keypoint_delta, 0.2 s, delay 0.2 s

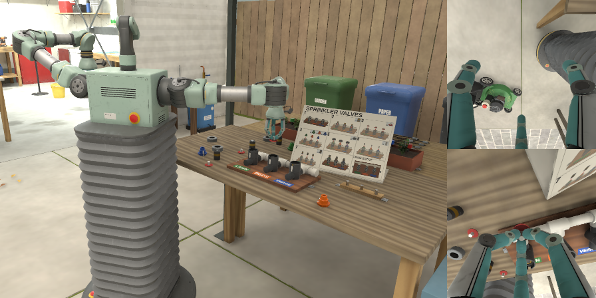R 251 515 1714, 0 100 0, -1 0 -100, 7, tips 0 -11 146, 10 5 146, -11 6 146. L -677 331 1909, 0 100 0, 97 0 -24, 142, tips 0 82 147, 71 -41 147, -71 -41 147. Base. Camera 644, 1 32 95, 100 -2 0

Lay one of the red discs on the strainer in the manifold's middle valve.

R500501504500500492500500506t500510495i487493492m512493493 L500501504500501500500501500 B478497500
